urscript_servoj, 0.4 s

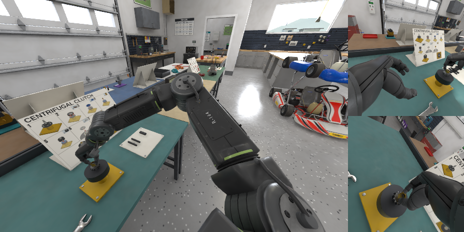R joints 112 25 -120 96 97 -34 19, 549 -5 131, 0 -2 -100, 63 78 -2, 4, tips 14 27 104, 14 51 105, 6 36 56, -8 34 51, -17 33 46. L joints 65 96 -65 139 70 -33 88, 432 231 202, 19 -72 -67, -97 -26 0, 46, tips 13 -10 105, 20 -68 105, 5 -69 106, -8 -33 55, -18 -33 50. Torso joints 648. Base. Camera 119 -58 539, 63 -56 -54, -66 -75 0
servoj([1.9618, 0.4335, -2.0942, 1.6724, 1.6946, -0.5977, 0.3294]) # right
rq_move(242) # right
set_thumb([0.014, 0.027, 0.104]) # right
set_index([0.014, 0.051, 0.105]) # right
set_middle([0.006, 0.036, 0.056]) # right
set_ring([-0.008, 0.034, 0.051]) # right
set_little([-0.017, 0.033, 0.046]) # right
servoj([1.1287, 1.6786, -1.1353, 2.4267, 1.2136, -0.5727, 1.5317]) # left
rq_move(110) # left
set_thumb([0.013, -0.010, 0.105]) # left
set_index([0.020, -0.068, 0.105]) # left
set_middle([0.005, -0.069, 0.106]) # left
set_ring([-0.008, -0.033, 0.055]) # left
set_little([-0.018, -0.033, 0.050]) # left
set_torso([0.648])
set_base([0.000, 0.000, 0.0000])

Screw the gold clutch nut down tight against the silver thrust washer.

servoj([2.0598, 0.2244, -2.1574, 1.7557, 1.2691, -1.0465, 1.7221]) # right
rq_move(255) # right
set_thumb([0.016, 0.036, 0.101]) # right
set_index([0.015, 0.041, 0.101]) # right
set_middle([0.006, 0.037, 0.054]) # right
set_ring([-0.008, 0.035, 0.048]) # right
set_little([-0.018, 0.033, 0.044]) # right
servoj([1.1293, 1.6793, -1.1349, 2.4285, 1.2116, -0.5740, 1.5341]) # left
set_thumb([0.012, -0.010, 0.105]) # left
set_index([0.020, -0.069, 0.105]) # left
set_little([-0.017, -0.032, 0.050]) # left
set_base([0.000, 0.000, -0.0004])
